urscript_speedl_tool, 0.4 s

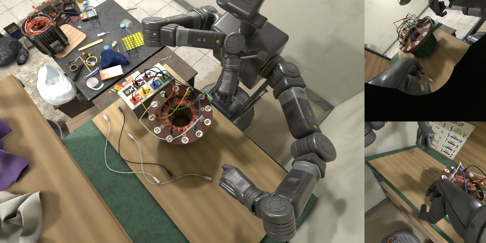R 191 678 360, 30 94 -16, -47 0 -88, 14, tips 17 26 106, 18 67 108, 7 44 74, -10 41 66, -22 39 59. L 156 672 44, 0 100 1, 60 1 -80, 14, tips 18 -27 106, 17 -68 108, 6 -43 74, -10 -40 66, -21 -40 59. Base. Camera 832, -2 93 37, 100 2 0

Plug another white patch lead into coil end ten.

speedl(in_tool([-0.001, 0.001, 0.000, 0.00, 0.00, 0.00]), a=5) # right
rq_move(217) # right
set_thumb([0.000, 0.000, 0.000]) # right
set_index([0.000, 0.000, 0.000]) # right
set_middle([0.000, 0.000, 0.000]) # right
set_ring([0.000, 0.000, 0.000]) # right
set_little([0.000, 0.000, 0.000]) # right
speedl(in_tool([-0.188, -0.063, 0.071, -0.01, -0.01, 0.00]), a=5) # left
rq_move(216) # left
set_thumb([0.000, 0.000, 0.000]) # left
set_index([0.000, 0.000, 0.000]) # left
set_middle([0.000, 0.000, 0.000]) # left
set_ring([0.000, 0.000, 0.000]) # left
set_little([0.000, 0.000, 0.000]) # left
set_base([0.000, 0.000, 0.000])
